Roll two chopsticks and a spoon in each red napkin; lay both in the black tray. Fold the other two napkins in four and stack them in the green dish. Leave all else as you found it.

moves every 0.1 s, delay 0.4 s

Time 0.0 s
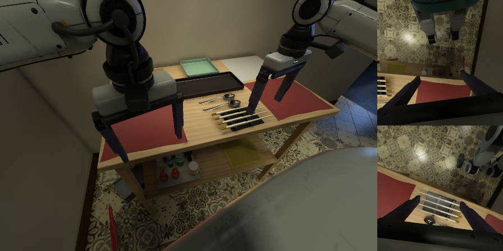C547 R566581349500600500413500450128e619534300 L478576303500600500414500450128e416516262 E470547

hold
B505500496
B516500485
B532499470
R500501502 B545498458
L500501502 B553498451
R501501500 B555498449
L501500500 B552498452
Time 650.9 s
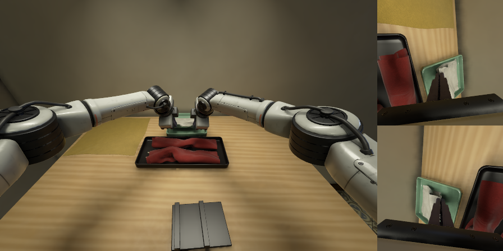C534 R508606402487580558502559419003e558541301 L482603400511580558499441581002e431540300 E500534

R500502496497500500500 L499502496
L499501498499500500500
hold
hold
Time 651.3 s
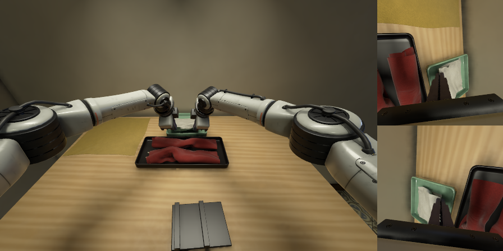C534 R508607398487585552502552415003e558540301 L482604396511585552499448585002e431540300 E500534

R501500500 L500501499
R501500499 L500502499
R502500499 L500503499499499500500
R502500498 L500504499
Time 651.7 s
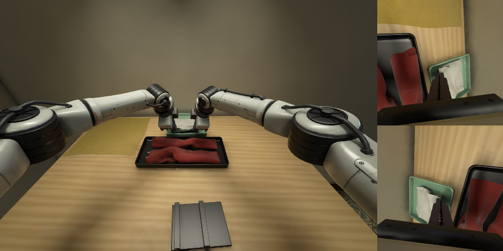C534 R508607398487585550502551414003e558540301 L482605396511585551499448586002e431540300 E500534

L501503499
R501501499500500499506 L501502500500500500510
R500500501 L500500501499500500507
R500499502499500500515 L499499503499500500516
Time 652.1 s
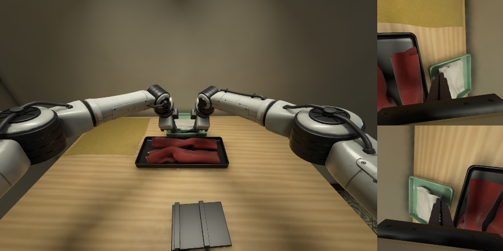C534 R509607397487585551502551414003e559540301 L482606395511586551498449586002e431540300 E500534

R500498503 L500498504
R499498504 L501497504
hold
L500499501
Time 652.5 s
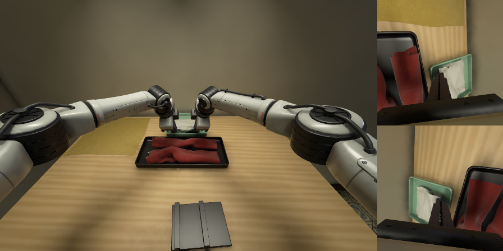C534 R509607397487585550502551414005e559540301 L483606395511586550498450586004e432541300 E500534

hold
R500499500
R501497499 L500498499
R501495498 L499495497
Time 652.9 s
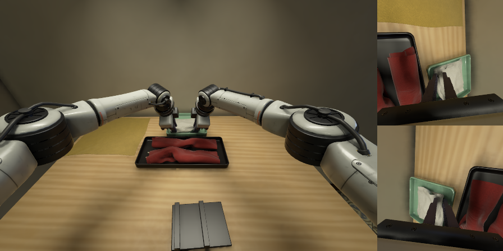C534 R509607398487586550502550414018e557541301 L483605397511586550498450587018e434541301 E500534

R501491495 L498491495
R501488492 L498488493
R502487491 L499487491
R502486491e511484499 L499486491
R502486491e511484498 L499487490500500500500
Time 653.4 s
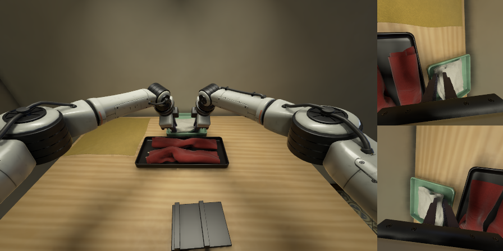C534 R509605398487586550502551414018e559539301 L482604396511586550498450586018e432539300 E500534

R501486490500500500500 L498487490e490487497
R502488490 L499487490
R501488491 L499487491
R501491493 L500491493
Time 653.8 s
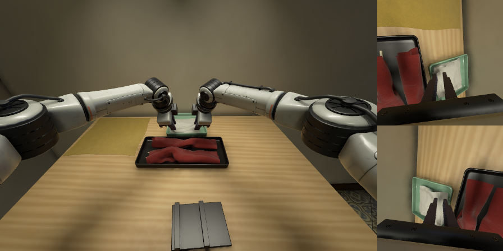C534 R510599394487586550502551414018e565533301 L482598392511586550498450586018e427535299 E500534

R500494496 L500494496
hold
hold
hold
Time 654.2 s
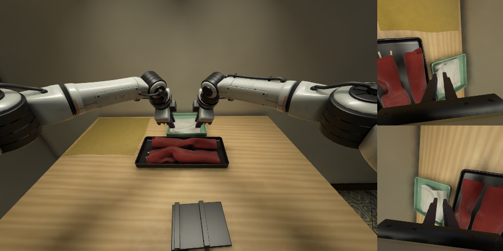C534 R510594390487585550502551414018e569529300 L481593388511586550498449586018e424531298 E500534

R500499497499500500500 L497500499499502501500
R500498494498500500503 L493498497499504501504
R500495490497500501500 L486496495498507501500
R500494487495499501504 L481495493496510502508
